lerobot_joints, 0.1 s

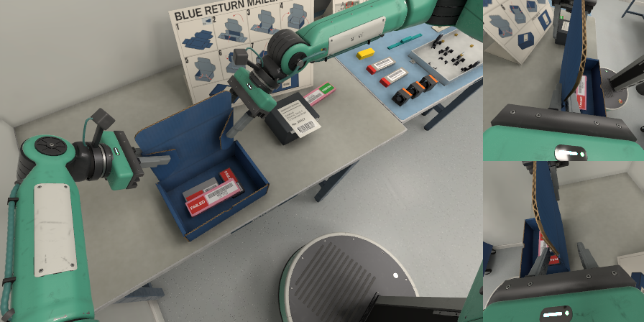R joints 77 29 -91 92 -90 35 -16, 652 46 182, 22 73 -65, 96 -29 0, 56. L joints 78 38 -87 61 134 -80 -93, 692 205 184, -22 -73 -64, -96 30 -1, 8. Torso joints 687. Base. Camera 392 295 690, 29 -35 -89, -75 -66 2
{"right_j1.pos": 77.3, "right_j2.pos": 29.1, "right_j3.pos": -91.1, "right_j4.pos": 92.2, "right_j5.pos": -89.5, "right_j6.pos": 34.5, "right_j7.pos": -15.9, "right_grip.pos": 51, "left_j1.pos": 77.7, "left_j2.pos": 38.3, "left_j3.pos": -86.8, "left_j4.pos": 61.2, "left_j5.pos": 134.3, "left_j6.pos": -79.6, "left_j7.pos": -93.2, "left_grip.pos": 7, "t1.pos": 687.2, "forward.pos": 0.0, "left.pos": 0.0, "turn_left.pos": 0.0}

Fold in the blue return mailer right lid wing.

{"right_j1.pos": 77.1, "right_j2.pos": 29.0, "right_j3.pos": -91.0, "right_j4.pos": 92.0, "right_j5.pos": -89.7, "right_j6.pos": 34.1, "right_j7.pos": -15.8, "right_grip.pos": 51, "left_j1.pos": 77.6, "left_j2.pos": 38.4, "left_j3.pos": -86.7, "left_j4.pos": 61.4, "left_j5.pos": 134.5, "left_j6.pos": -79.5, "left_j7.pos": -93.1, "left_grip.pos": 5, "t1.pos": 687.3, "forward.pos": 0.2, "left.pos": 0.0, "turn_left.pos": 0.0}
